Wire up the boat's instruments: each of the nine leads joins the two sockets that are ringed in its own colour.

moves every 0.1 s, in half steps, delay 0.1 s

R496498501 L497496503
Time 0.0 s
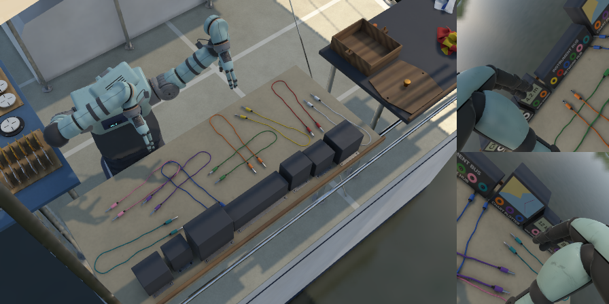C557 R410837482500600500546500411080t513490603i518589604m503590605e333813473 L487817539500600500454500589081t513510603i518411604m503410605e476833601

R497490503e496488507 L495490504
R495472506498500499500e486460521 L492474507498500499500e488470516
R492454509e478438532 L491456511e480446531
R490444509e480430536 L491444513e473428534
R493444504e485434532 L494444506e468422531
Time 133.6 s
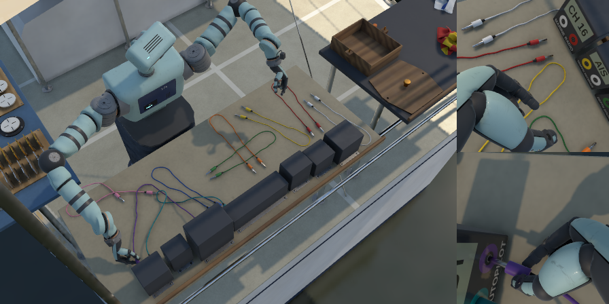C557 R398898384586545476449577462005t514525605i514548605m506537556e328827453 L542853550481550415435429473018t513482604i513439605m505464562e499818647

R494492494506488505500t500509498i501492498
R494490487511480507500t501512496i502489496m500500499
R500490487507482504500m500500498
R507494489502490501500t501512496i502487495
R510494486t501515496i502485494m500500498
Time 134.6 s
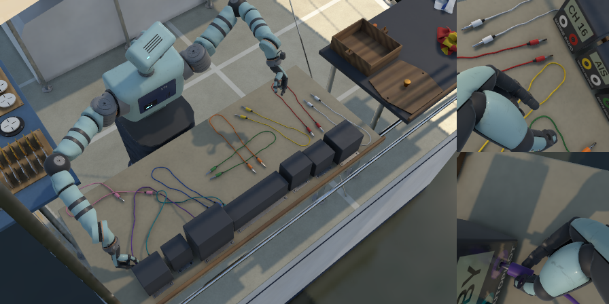C557 R398897380586550490450577460002t511527604i514547605m506537553e333830450 L542853550481550416435429473018t513482604i513439605m505464562e499818647

hold
Rt505520493i504480491
Rt501507498i501493497
Rt500499500i500501500
Rt500499500i500501500
Rt501498500i500501500
Rt501498500i500502500
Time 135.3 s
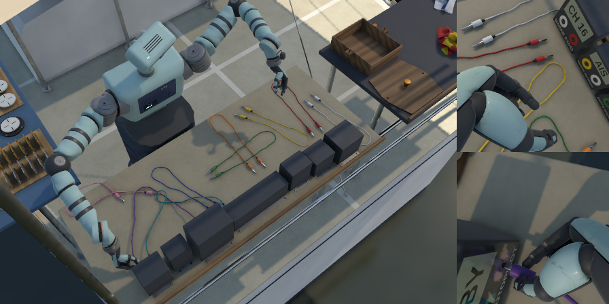C557 R399897379586550490450577460005t511525604i513549606m506537553e333830450 L542853550481550415435429473018t513482604i513439605m505464562e499818647

Rt501496500i499506500m500500501
Rt501497500i499507500m500498503
Rt501499500i500504500m500499506
Rm500500504
R497498505m499500503
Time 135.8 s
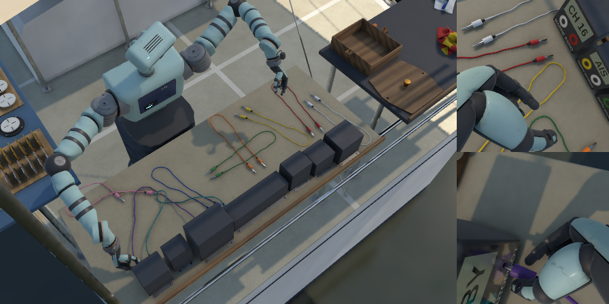C557 R399897379586550489450577460011t512522604i513556606m506536557e333830450 L542853550481550415435429473018t513482604i513439605m505464562e499818647

R493500512498506499500m499500502
R490500522494514495500
R489498526492516494500m500500502
R489498526492514494500m500500502
R495498516496508495500
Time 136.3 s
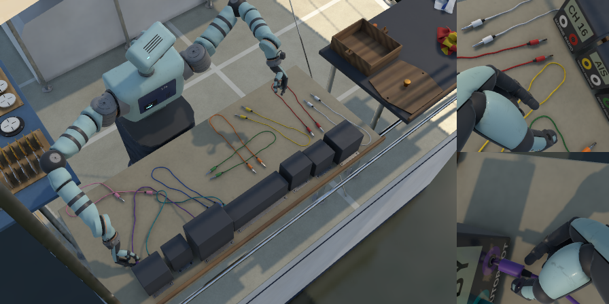C557 R397898383586547479449577461011t512522604i513556606m505536560e329828452 L542853550481550415435429473018t513482604i513439605m505464562e499818647

Rm500500502
Rm500501501
R499498502t501503500i500497500m500501501
Rt501505500i500494500
Rt500505500
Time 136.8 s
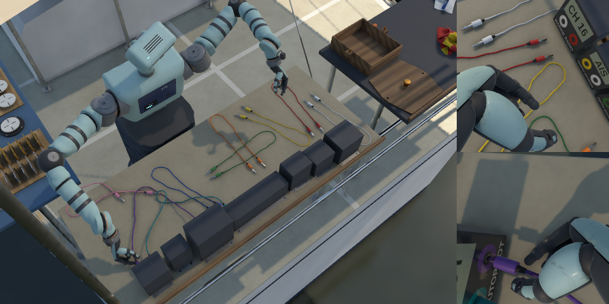C557 R397898384586545477449577462009t513524604i513554606m505537562e327827453 L542853550481550416435429473018t513482604i513439605m505464562e499818647

Rt500504500i500494500
Rt500504500i501494500
Rt500504500i501494500
Rt500504500i501494499
Rt500504500i500498499
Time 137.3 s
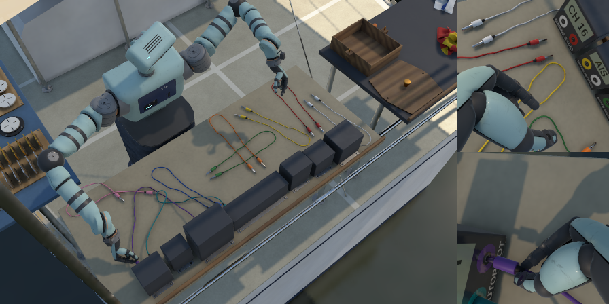C557 R397898384586545477449577462000t513530605i514547606m505537562e327827453 L542853550481550415435429473018t513482604i513439605m505464562e499818647

Rt500503499i501494498
Rt500507498i501490497m500500498
Rt501511496i502486495m500500497
Ri502486495
Rm500500497
hold
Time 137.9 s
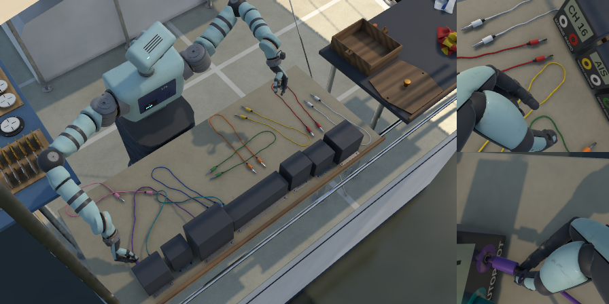C557 R397898384586545477449577462000t513531605i514544606m505537559e327827454 L542853550481550415435429473018t513482604i513439605m505464562e499818647

Rm500500497
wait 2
R503496497t501512496m500500498
R508496491
R511496488
R512496486m500500498
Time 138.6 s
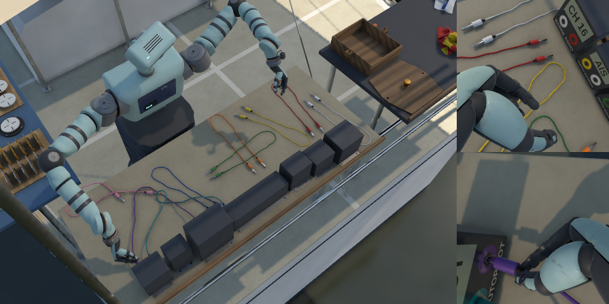C557 R397898384586545477449577462000t512531604i514545606m505537555e328827453 L542853551481550415435429473018t513482604i513439605m505464562e499818647

R516496483
R519496481
R518498482
R514496485
R513494488
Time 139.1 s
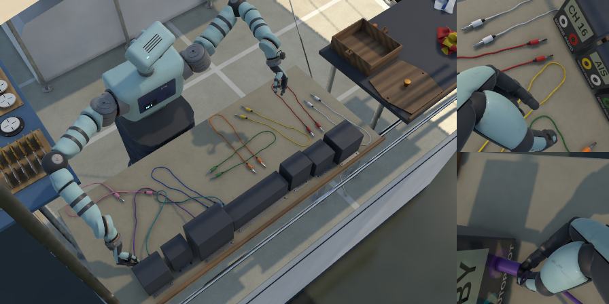C557 R399898381586545477449577462000t510531604i514544606m505537553e331829451 L542853550481550415435429473018t513482604i513439605m505464562e499818647

Rt504511497m500501499
R507496496t503505498i501493497m500500502
R502494506t503495500i500506500m500500505
R500496506t503488500i499516500m500498507e498492501
R499494504t502486500i499516499m500500503e501490502
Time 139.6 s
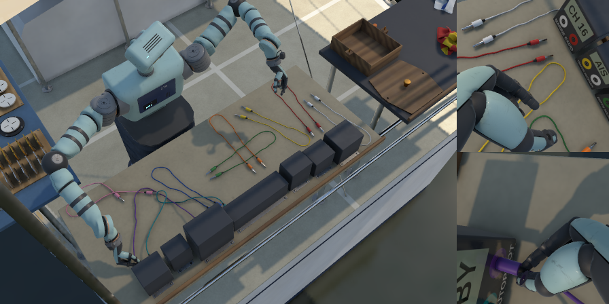C557 R399898381586545477449577462000t511531604i514546606m505537555e331828451 L542853550481550415435429473018t513482604i513439605m505464562e499818647

R495494506t500490500i499514499m500499503
Ri500505499m500500502
R495496506t500499500i500501500m500500502
R494496506m500501502
R485490511
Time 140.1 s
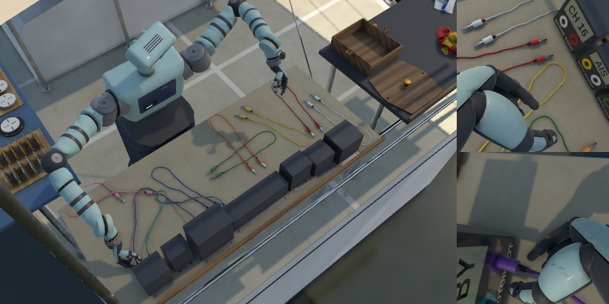C557 R399898382586545477449577461018t513518604i513562605m505536561e330827452 L542853551481550415435429473018t513482604i513439605m505464562e499818647

R473480515i500499500
R463464522m500500501
R456448526
R456436528
R465434528
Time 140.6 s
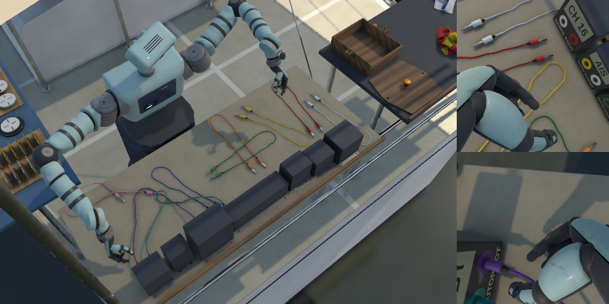C557 R391891386586545476449577462018t513518604i513561605m505537562e321823458 L542853550481550415435429473018t513482604i513439605m505464562e499818647

R480456517
hold
hold
hold
hold
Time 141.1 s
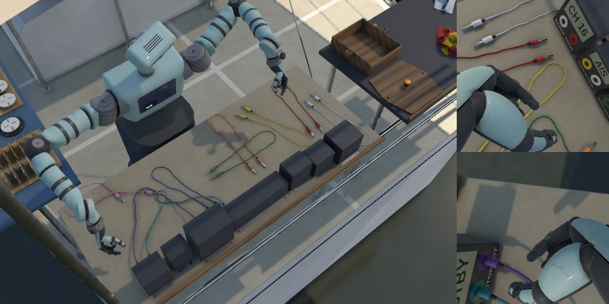C557 R386882389586545477449577462018t513518604i513561605m505537562e315821463 L542853550481550415435429473018t513482604i513439605m505464562e499818647

B498506500
B495518500
B492530500
B489541500
B487549499
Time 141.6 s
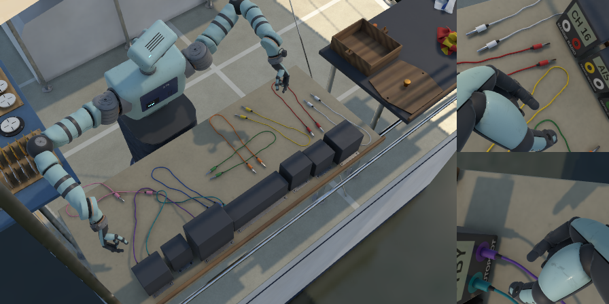C557 R389883394586545477450578462018t513518604i513561605m505537562e319821469 L545852555481550416434430473018t513482604i513439605m505464562e503818653

B485556499
B484559500
B483560500
B484558500
B486553500
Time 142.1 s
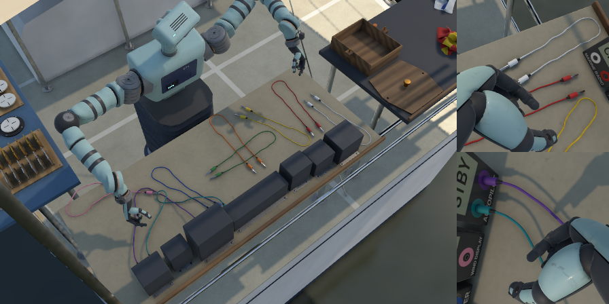C557 R409882420586545477449577462018t513518604i513561605m505537562e339821494 L566853581481550416435429473018t513482604i513439605m505464562e523818678

R498498501 B488546500
B490536499
B493525499
B496513500
hold
